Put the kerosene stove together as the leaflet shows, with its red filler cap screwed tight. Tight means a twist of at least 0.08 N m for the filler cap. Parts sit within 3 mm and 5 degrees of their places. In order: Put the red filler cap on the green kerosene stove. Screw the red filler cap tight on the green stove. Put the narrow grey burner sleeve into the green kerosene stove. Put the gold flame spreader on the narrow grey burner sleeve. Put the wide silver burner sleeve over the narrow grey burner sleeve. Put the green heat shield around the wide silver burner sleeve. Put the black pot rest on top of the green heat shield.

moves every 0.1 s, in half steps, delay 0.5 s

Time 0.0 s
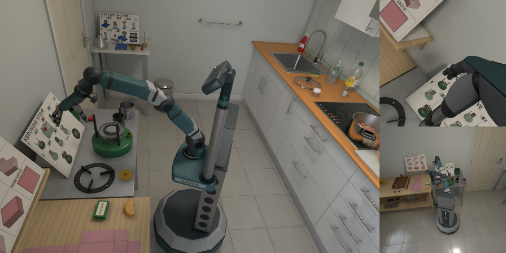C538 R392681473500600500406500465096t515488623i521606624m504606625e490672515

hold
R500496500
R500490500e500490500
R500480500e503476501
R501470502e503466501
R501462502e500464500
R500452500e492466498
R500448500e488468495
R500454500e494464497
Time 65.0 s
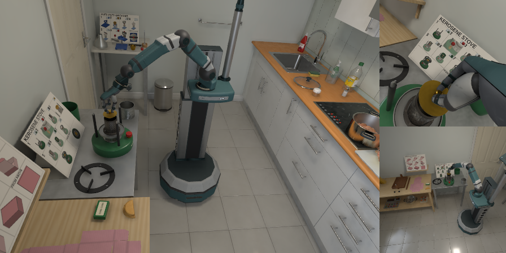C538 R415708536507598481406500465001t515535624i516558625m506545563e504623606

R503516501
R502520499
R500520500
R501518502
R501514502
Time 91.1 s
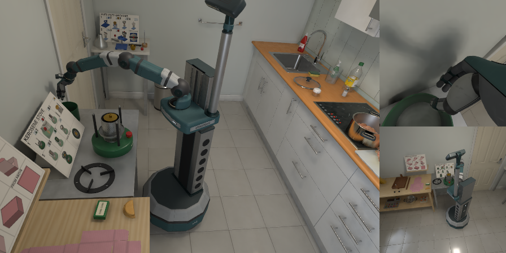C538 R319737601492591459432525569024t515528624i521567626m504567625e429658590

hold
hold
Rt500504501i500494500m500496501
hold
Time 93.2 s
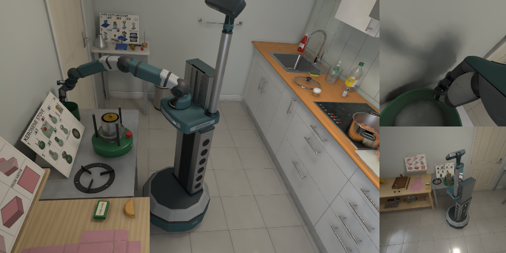C538 R319746601492591459432525569000t515540624i521551625m504553624e428662591

hold
hold
hold
hold
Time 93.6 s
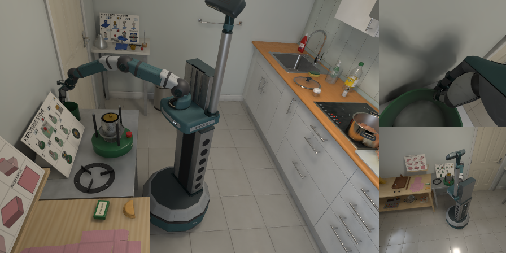C538 R319746601492591459431525569000t516540624i521551625m504553624e428662591

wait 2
R501498497
hold
R501498497
R501498497
hold
R501496497
R501488497
R499476498
R499456498
R500438500
R502430499
R501432497
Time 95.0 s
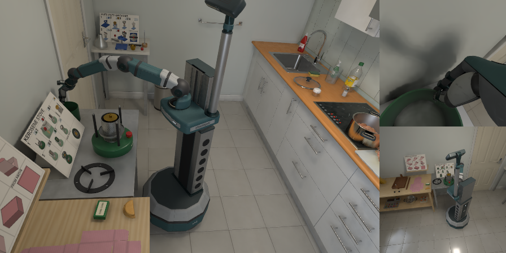C538 R319746601492591459431525568000t516540624i521551625m504553624e428662591

R501450497
R501470497
R499484498
hold
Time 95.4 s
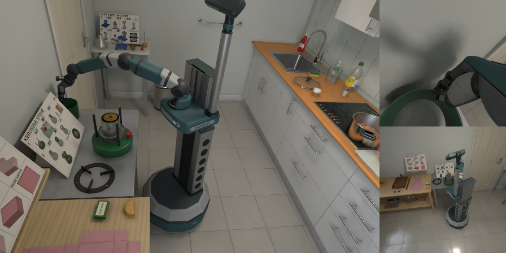C538 R319737601491591459431525569000t515540624i521551625m504554624e429657590

hold
hold
hold
hold
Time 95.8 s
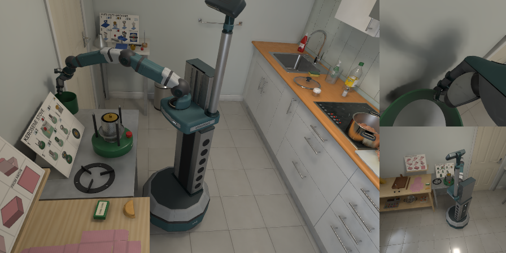C538 R319726601491591459431525569000t515540624i521551625m504554624e431652590

R506490503500502500500
R515476510
R526456522499504498500
R537438532499506498500
R545426539500508500500
R551418537500508500500
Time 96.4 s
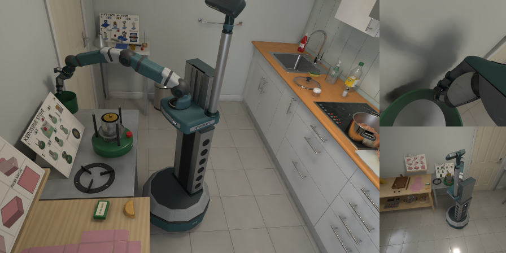C538 R319726601491591459431525568000t515540624i521551625m504554624e431652590

R555416535499508498500
R555416528499506498500
R559416510
R562420487
